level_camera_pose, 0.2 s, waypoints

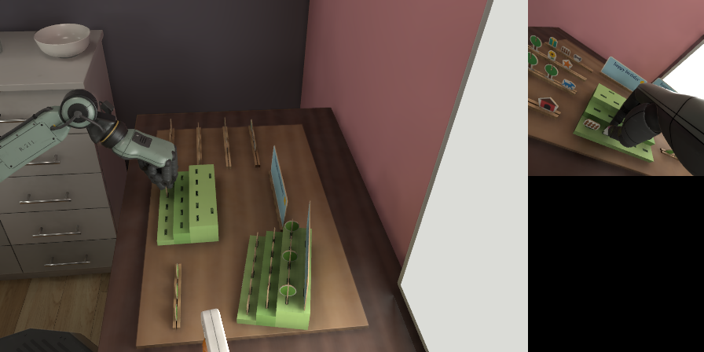R -215 732 873, 13 99 2, 99 -13 -5, 0, tips 20 48 148, 22 64 150, 8 54 76, -14 52 68. Base. Camera 797, 2 63 78, 100 -3 0
R446683468513599502599487495000t500500500i500500500m500500500r500500500 B500500500

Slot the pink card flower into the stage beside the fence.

R447683468513599502599487495000t501510496i501490496m500499501r500499500
